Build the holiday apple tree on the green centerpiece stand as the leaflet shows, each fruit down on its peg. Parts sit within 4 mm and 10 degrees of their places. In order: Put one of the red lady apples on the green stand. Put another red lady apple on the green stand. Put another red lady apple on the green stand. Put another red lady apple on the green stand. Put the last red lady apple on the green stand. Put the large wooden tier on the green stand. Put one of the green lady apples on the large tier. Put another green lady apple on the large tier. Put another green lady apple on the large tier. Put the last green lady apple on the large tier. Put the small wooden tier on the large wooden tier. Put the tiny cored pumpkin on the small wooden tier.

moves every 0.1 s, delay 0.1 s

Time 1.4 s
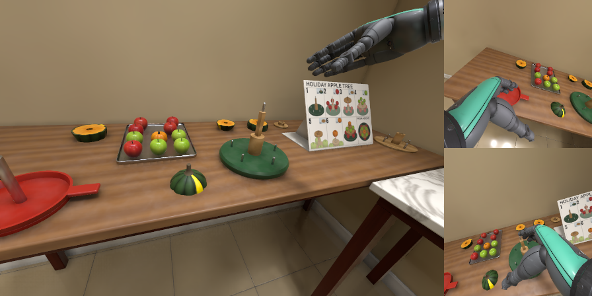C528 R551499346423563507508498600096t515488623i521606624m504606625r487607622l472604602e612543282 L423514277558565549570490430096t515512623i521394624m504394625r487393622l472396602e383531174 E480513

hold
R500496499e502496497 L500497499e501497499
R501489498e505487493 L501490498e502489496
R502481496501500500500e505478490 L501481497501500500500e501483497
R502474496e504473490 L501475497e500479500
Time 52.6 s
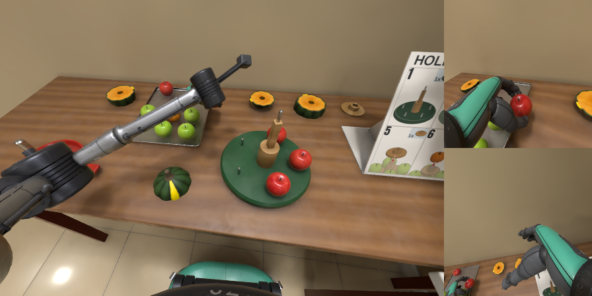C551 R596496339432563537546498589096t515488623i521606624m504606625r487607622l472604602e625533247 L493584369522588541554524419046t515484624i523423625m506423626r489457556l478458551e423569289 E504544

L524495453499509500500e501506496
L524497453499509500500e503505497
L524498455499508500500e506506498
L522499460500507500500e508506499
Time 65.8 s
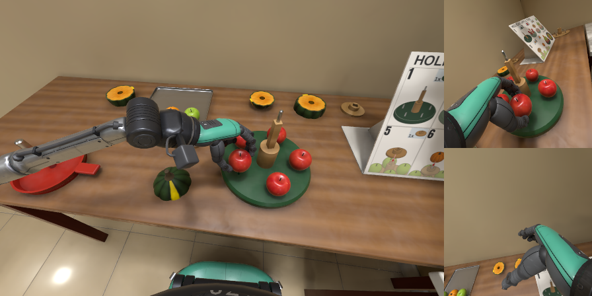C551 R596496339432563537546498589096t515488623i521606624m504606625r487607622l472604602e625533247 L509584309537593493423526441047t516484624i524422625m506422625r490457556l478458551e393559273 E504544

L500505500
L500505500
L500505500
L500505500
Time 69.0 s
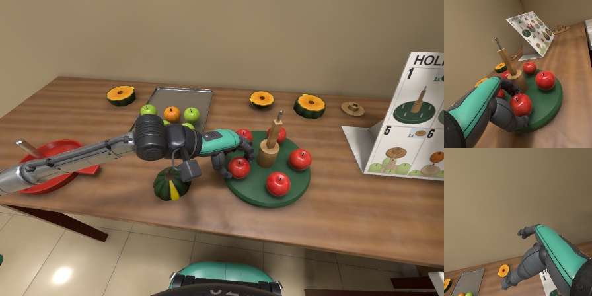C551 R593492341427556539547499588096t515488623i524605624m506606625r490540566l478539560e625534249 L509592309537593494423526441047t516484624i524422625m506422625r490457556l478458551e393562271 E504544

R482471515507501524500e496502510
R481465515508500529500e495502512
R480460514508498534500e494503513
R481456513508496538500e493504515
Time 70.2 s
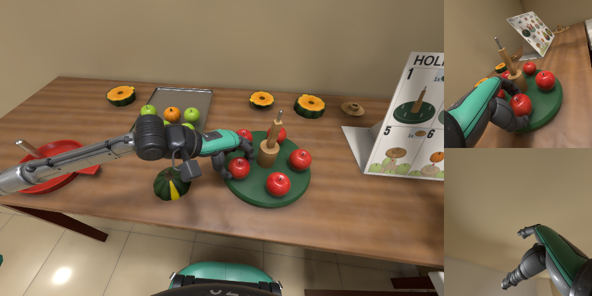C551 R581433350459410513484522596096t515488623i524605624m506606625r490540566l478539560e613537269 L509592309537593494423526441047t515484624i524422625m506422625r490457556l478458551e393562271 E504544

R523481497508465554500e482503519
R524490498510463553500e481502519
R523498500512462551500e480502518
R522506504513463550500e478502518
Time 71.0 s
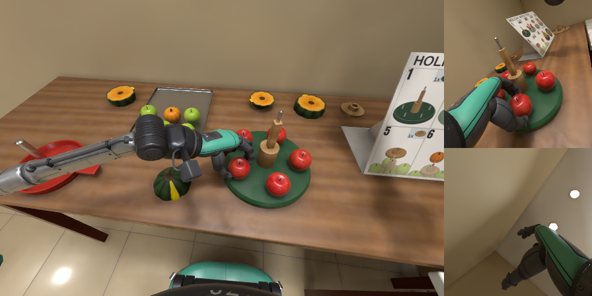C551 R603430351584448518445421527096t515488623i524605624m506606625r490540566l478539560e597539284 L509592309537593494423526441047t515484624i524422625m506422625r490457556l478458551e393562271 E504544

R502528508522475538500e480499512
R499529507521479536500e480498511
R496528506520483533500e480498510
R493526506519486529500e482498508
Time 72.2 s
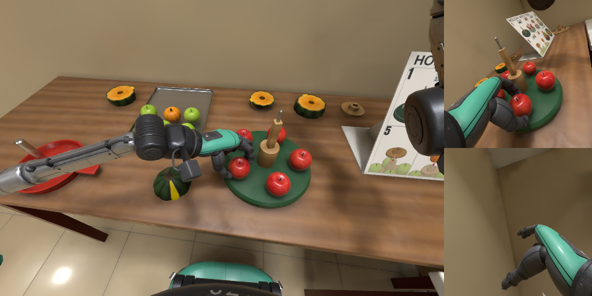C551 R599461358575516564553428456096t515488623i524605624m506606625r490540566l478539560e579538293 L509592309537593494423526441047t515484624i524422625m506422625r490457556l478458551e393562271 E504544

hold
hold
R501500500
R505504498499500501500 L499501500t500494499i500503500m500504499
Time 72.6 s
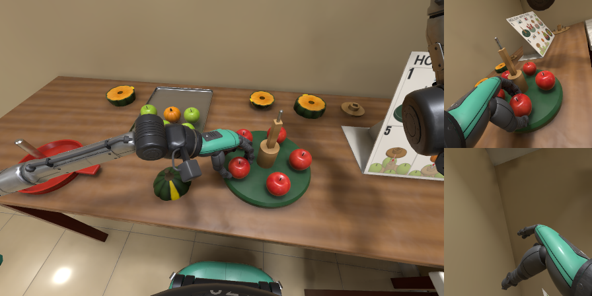C551 R598461358575516564554429455096t515488623i524605624m506606625r490540566l478539560e578538293 L509592309537593493423526441047t515484624i524422625m506422625r490457556l478458551e393562271 E504544

R511509495498501501500t500503501i500494501m500497500 L499500500t500501500i500499500m500500501
R520516491497502502500t500508501i500489501m500492500 L500499500m500499500
R527523487496502504500t500512501i500486500m500488500 Lt500502500i500498500m500499500
R535530483494502506500t500512500i500488500m500488500 L500499500t500502500i500498500m500498499
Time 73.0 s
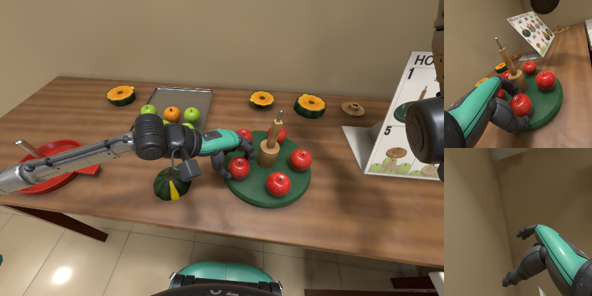C551 R604466355575520562555429456089t515494624i524596626m506600625r490540566l478539560e581541292 L509592309537593493423526441050t516486624i524421625m506420625r490457556l478458551e393562271 E504544

R540535481494503506500t500511500i500488500m500488500e525524482 L500497500t500503500i500497500m500497500
R542537479494503506500t500512500i500494500m500488500e526524479 L500494500t499506500i500494500m500494500r500500503l500501501
R542537479494503507500t500507500i500495500m500489500e523523478 L498491502501501500500t499502500i500498500m500498500r500500504l501502505
R542537479494504507500t500505500i500496500m500495500e521522478 L492489507503501501500t500506500i500494500m500494500r500504505l500501504
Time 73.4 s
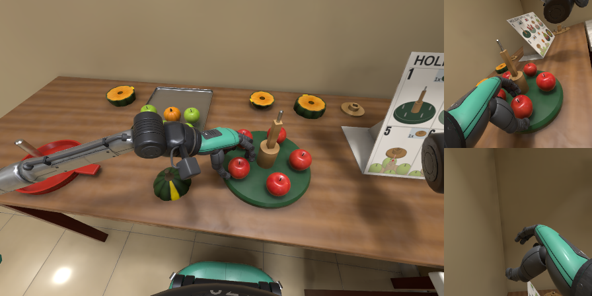C551 R621482346575532557560430461060t515509624i524583625m506584625r490540566l478539560e591552284 L509590309537593493423526442060t515490624i524416625m506416625r490457558l478459552e393562271 E504544

R542536480494504507500t500504500m500497500e519521476 L485489514505501502500t500505500r500502505l500501503
R542537480494503508500t500505500m500498500l500500499e517520475 L475491522508502504500r500500503l501502503
R542536479495503508500t501517498i499492499m500491498r500500498l501500497e516518474 L468492529511503506500r500499503l501501503
R542537479495504508500t500502500i500498500m500499500r499500500l501500500 L463497533512503507500r500500502
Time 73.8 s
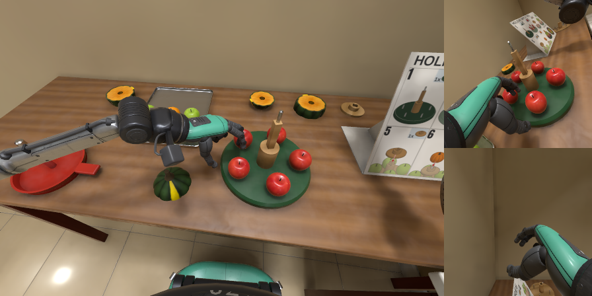C551 R640499337573545551566434464049t515515624i524579625m506579625r490540566l478539559e600561274 L500586317532595502421528446069t515495624i524411625m507411625r490459563l479462557e389557270 E504544

R542536479495504508500t500496500i500502500r500500501 L460500537513503508500l500500502
R542537480495503508500t499492501m500504501l500500501 L459501539513503509500r500501501
R542537480495503508500 L460501538512503510500l500500501
R543537479496504508500 L464501533510503509500r500500501
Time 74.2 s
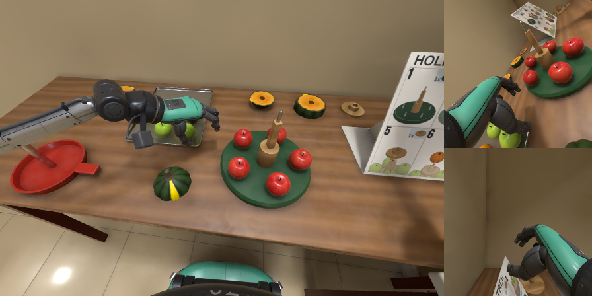C551 R658515328570557544571439465049t515515624i524579625m506579625r490540566l479539560e605569263 L483586333521596518415527455070t515496624i524411625m507411625r490460565l478462559e384551266 E504544

R543537479496504508500e506510478 L470501527509503508500
R542537480496503508500e506508480 L479500520506502506500
R542536479497503508500e504507483 L487500513504501504500
R543537479497503509500e503506486 L494500506
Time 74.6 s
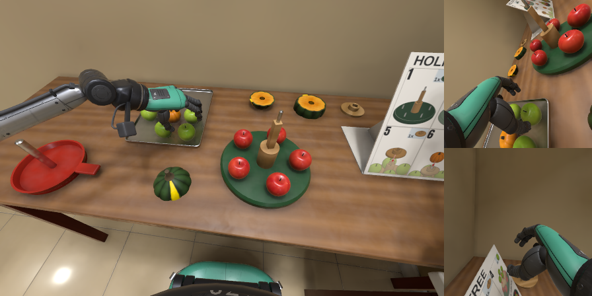C551 R676532319564567537577446465050t515514625i524579625m506579625r490540566l479539559e608573254 L471586344512595528411523461070t515496624i524411625m507411625r490460566l478461559e383548265 E504544

R543537480497503509500e503503488
R543538480497503508500e504502490
R543537479498504508500e505499492
R543537479498504509500
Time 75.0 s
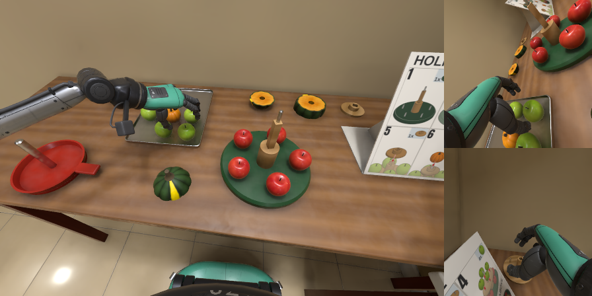C551 R695549310556576532582455463050t515514625i524579625m506579625r490540566l479539559e609575248 L470586345511595529410522462070t515496624i524411625m507411625r490460566l478461559e383548265 E504544

R543536479498503509500
R543537479499503508500
R543537479499503508500
R543537480499503509500
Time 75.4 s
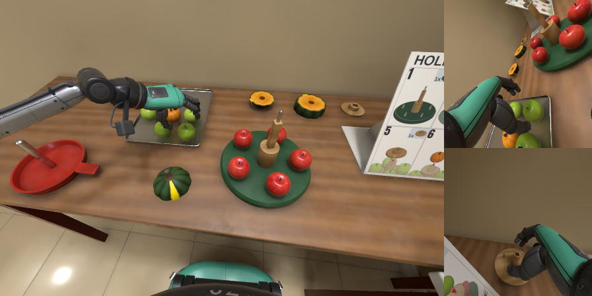C551 R713565301547584527585465460050t515514625i524579625m506579625r490540566l479539559e612573246 L470586345511595529410522462070t515496624i524411625m507411625r490460566l478461559e383548265 E504544

R542536480499503508500
R538532482500503507500
R532526485500503506500
R522518489500502504500
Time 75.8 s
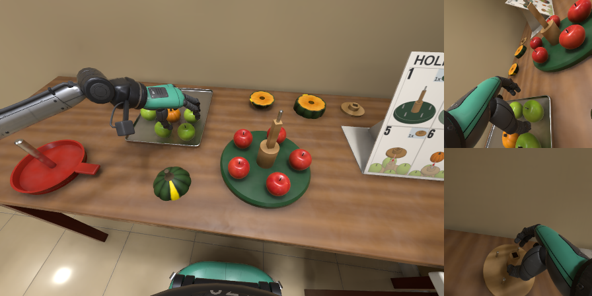C551 R730580292537589525587476457050t515514625i524579625m506579625r490540566l479539559e617563248 L470586345511595529410522462070t515496624i524411625m507411625r490460566l478461559e383548265 E504544

R514511492499501502500
R507505496
R502501499500501500500
hold
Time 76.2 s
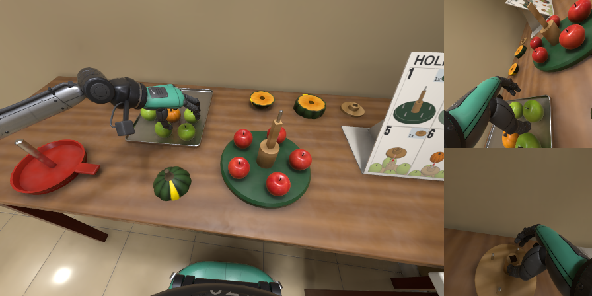C551 R735585290534591524587479456050t515514625i524579625m506579625r490540566l479539559e621553250 L470586345511595529410522462070t515496624i524411625m507411625r490460566l478461559e383548265 E504544

hold
R500501500
R500505499
R501510499
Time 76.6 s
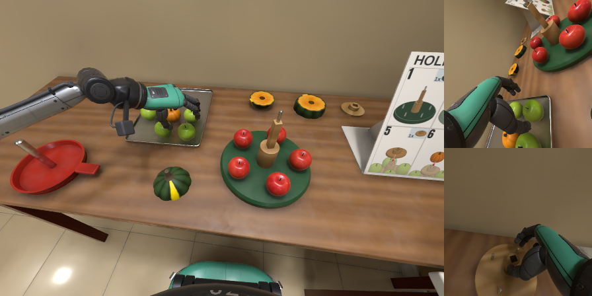C551 R735586290535591524587479455050t515514625i524579625m506579625r490540566l479539559e621552250 L470586345511595529410522462070t515496624i524411625m507411625r490460566l478461559e383548265 E504544

R501514499
R500515499
R500515500t500505500i500497500m500497500
R500512500t500506500i500495500m500495500
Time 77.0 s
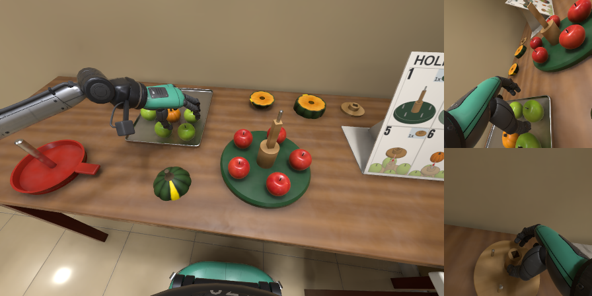C551 R735592289534591524587479456050t515514625i524579625m506579625r490540566l479539559e621553250 L470586345511595529410522462070t515496624i524411625m507411625r490460566l478461559e383548265 E504544

R500507500
R500504499t500507499m500497499r500500499
Rt500501500i500499500m500499500r499500500
hold
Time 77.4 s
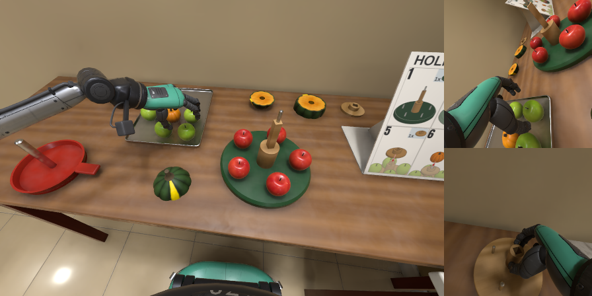C551 R736595289534591524587479455038t515521624i524575625m506574625r490540566l479539559e621552250 L470586345511595529410522462070t515496624i524411625m507411625r490460566l478461559e383548265 E504544

R500499500i500498500m500498500
Ri500496500m500495500
Ri500496500r501500500
Ri500496500m500495500
Ri500496500m500495500
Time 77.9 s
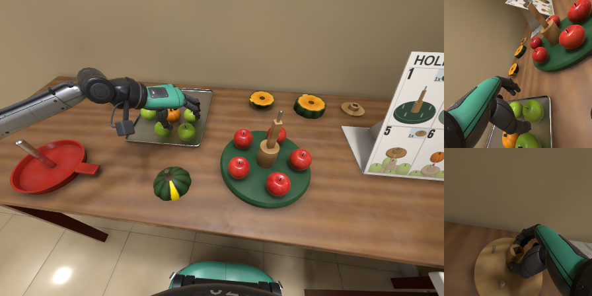C551 R736595289535591524587479455035t515520625i524571625m506570625r490540566l479539559e621552251 L470586345511595529410522462070t515496624i524411625m507411625r490460566l478461559e383548265 E504544

Ri500496500m500495500
Ri500496500m501500500
Ri500498500m500501500
Rt501511498i499497499m500495498r500500499l500500499
Rt502521495i499492497m499490496r500500497l500500497
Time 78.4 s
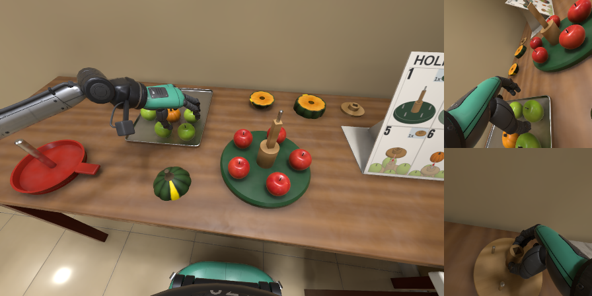C551 R736595289535591524587479455032t515520625i524567626m506567625r491540566l479539559e621552251 L470586345511595529410522462070t515496624i524411625m507411625r490460566l478461559e383548265 E504544

Rt502524494i499490497m499489496l501500497
Ri499489497m500489496r500500497
Rr499500497l501501498
Rt501518496i498491498m500491497l500500498
Rr500500497l500500498
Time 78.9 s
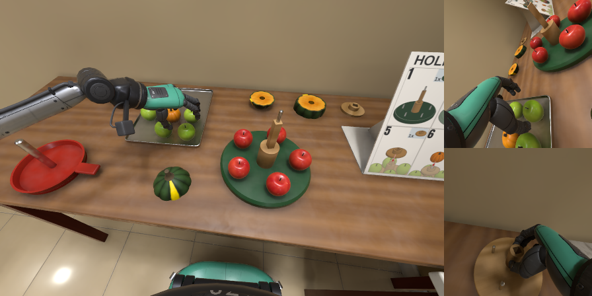C551 R735595289534591524587479455028t515523624i524566625m506565625r490540561l479540555e621552251 L470586345511595529410522462070t515496624i524411625m507411625r490460566l478461559e383548265 E504544

Rl500500498
Rr500501497l500501498
R500497499
R499492499500499500500
R495485498500497500500r500501498l500501498
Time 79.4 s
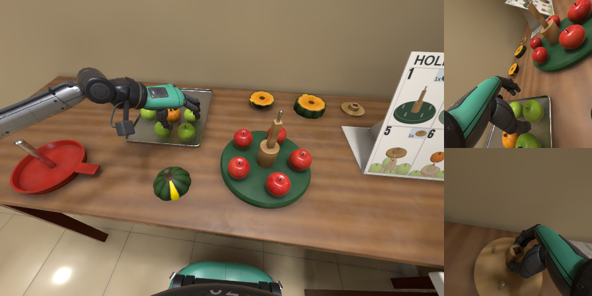C551 R735594289534591524587479456028t515523624i523566625m506565625r490541558l479540553e621552250 L470586345511595529410522462070t515496624i524411625m507411625r490460566l478461559e383548265 E504544

R489478495500495500500
R480474491500491500500t501521494i499490497m500490496r500501499l500501499
R472472486500486500500t501524494i499489497m500489496r499502499
R466472482500483500500t502526492i499488496m500488495
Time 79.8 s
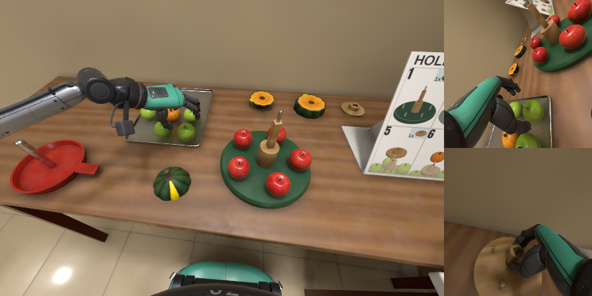C551 R729585287532591527591479465028t515523624i524566625m506565625r490542556l478542551e619563243 L470586345511595529410522462070t515496624i524411625m507411625r490460566l478461559e383548265 E504544

R460472480501480500500
R456472480500478500500
R454472482500477500500e487519476
R453471487500477501500
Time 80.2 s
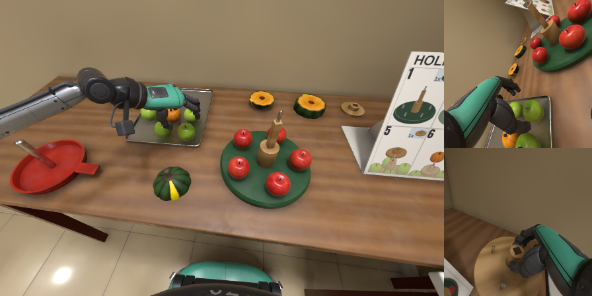C551 R712573279523590536597478492027t514523624i524565625m507565625r490543556l478542551e612577231 L470586345511595529410522462070t515496624i524411625m507411625r490460566l478461559e383548265 E504544

R452471492500477501500
R452472497500477501500
R451473501500477501500
R451472505500477501500
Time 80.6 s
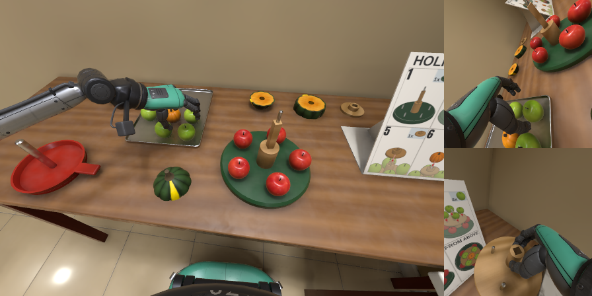C551 R691562276511591541594478524027t514523624i524565625m507565625r490543556l478542551e608582225 L470586345511595529410522462070t515496624i524411625m507411625r490460566l478461559e383548265 E504544

R452473509500478501500
R452473513500478501500
R452474516500477501500
R453475519500477500500t504526492e510490501
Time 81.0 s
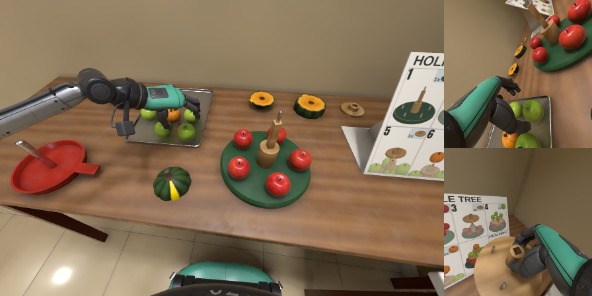C551 R670551280497591542582478553027t514523624i524565625m507565625r490543556l478542551e609582226 L470586345511595529410522462070t515496624i524411625m507411625r490460566l478461559e383548265 E504544

R454476521500477500500e513486489
R454477523500478501500e515482481
R453479525500478502500e515480485
R453481527501477502500e513482497
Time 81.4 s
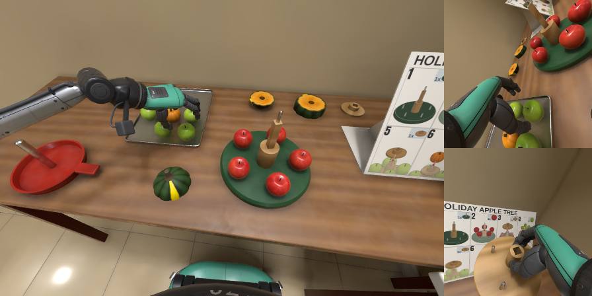C551 R649541289484591538561479577027t515523624i525565625m507565625r490543556l478542551e614576222 L470586345511595529410522462070t515496624i524411625m507411625r490460566l478461559e383548265 E504544

R454481529501478501500
R454482529501478501500
R454484529501478501500
R453485529501478501500
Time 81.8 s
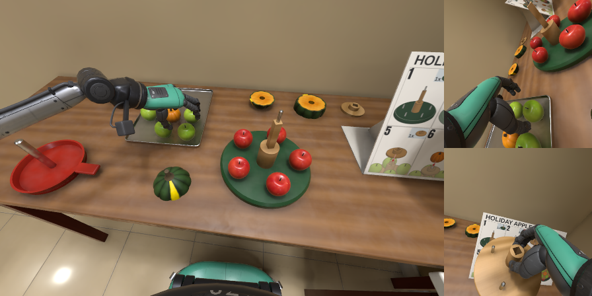C551 R629534301472591531533479592027t515523624i525565625m507565625r490543556l478542551e619568223 L470586345511595529410522462070t515496624i524411625m507411625r490460566l478461559e383548265 E504544

R453486529501479501500
R452488529501479501500
R451490528501479501500
R450491527501479501500e509471512
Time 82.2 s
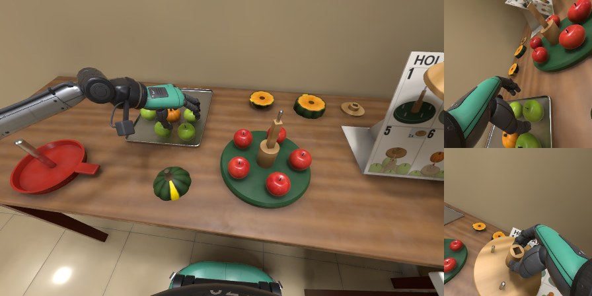C551 R608529313464591520502479598027t515523624i525565625m507565625r490543556l478542551e624558228 L470586345511595529410522462070t515496624i524411625m507411625r490460566l478461559e383548265 E504544

R449493525501479501500
R451495521501480502500
R459497515501484502500e505468506
R466498512501487502500e498493521
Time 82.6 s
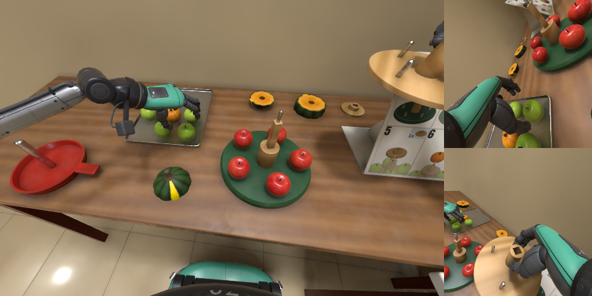C551 R586528322460591508472480594027t515523624i525565625m507565625r490543556l478542551e628543231 L470586345511595529410522462070t515496624i524411625m507411625r490460566l478461559e383548265 E504544

R465499511501486502500t505526492e492512536
R455501510501483501500e486518545
R447506507500481500500e483517545
R444507502501480500500
